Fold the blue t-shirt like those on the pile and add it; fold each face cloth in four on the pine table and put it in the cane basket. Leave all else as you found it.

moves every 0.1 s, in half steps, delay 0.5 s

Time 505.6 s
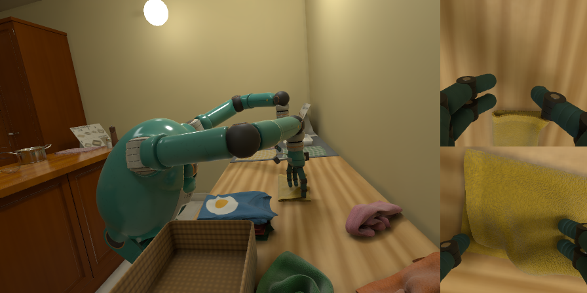C511 R560588458500600500497500600089t500446646i512552647m488553646e510527403 L571565533500600500597500476035t500526645i512474647m488475647e523507590

R500498500t500504500i500495500m500495500
R496490494502508501500t500512500i500487500m500488500
R488482488506516501500t500512500m500488500
R480482480507520499500i500488500m500488500
R475488473507522499500t500505500i500488500m500488500
R473496472509520500500t500504500i500488500m500488500
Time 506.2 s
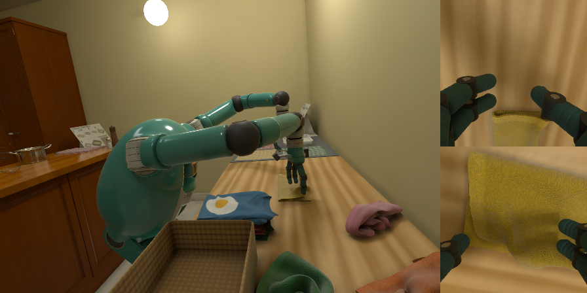C511 R560586458500600500497500600090t500446646i512553646m488552646e510526403 L571565533500600500597500476035t500526645i512474647m488475647e523507590

R475504473507516499500t500506500i500495500m500495500
R478510475504516500500t500511500i500495500m500495500
R482516481504514500500t500504500
R490520489504508500500t500513497i500488498m500487498
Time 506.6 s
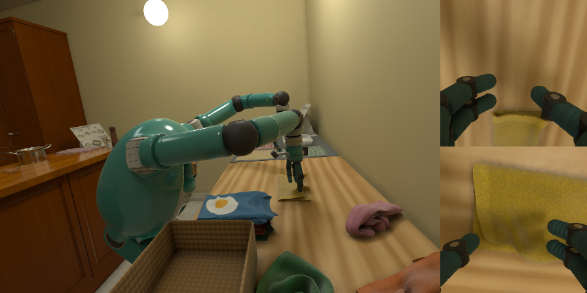C511 R557583455501600503509496600064t500457646i512539646m488539647e507525396 L571565533500600500597500476035t500526645i512474647m488475647e523507590

R497520497t500502500i500499500m500499500e496502494
R500520500t500513497i500492498m500492498
R502518501t500499501i500504501m500504501
R500514500i500503501
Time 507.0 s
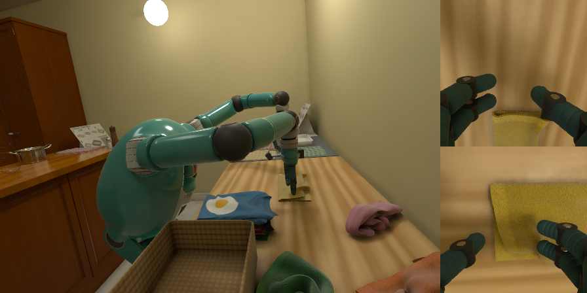C511 R551585449503600509523491597046t500467646i512530646m488530647e502527387 L571565533500600500597500476035t500526645i512474647m488475647e523507590

hold
hold
hold
hold
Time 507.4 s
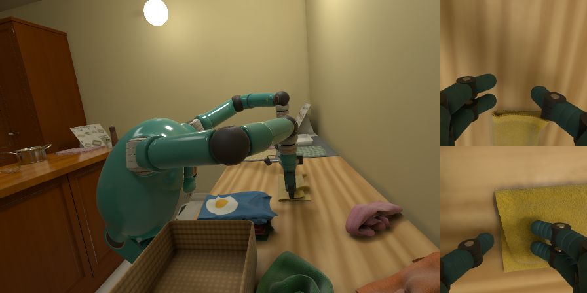C511 R551588449503599510524490596032t500475644i512524645m488524646e502528386 L571565533500600500597500476035t500526645i512474647m488475647e523507590

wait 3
R500502500
R500504500
R499506502
R501506503
R502506501
R500506500
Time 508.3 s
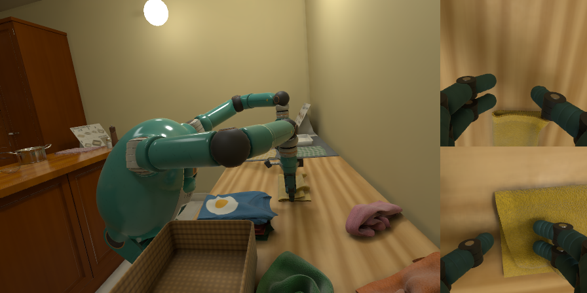C511 R551590449503599510524490596039t500471645i512528647m488527647e502528386 L571565533500600500597500476035t500526645i512474647m488475647e523507590

R500506500500502500500
R500506500m500501500
R500506500
hold
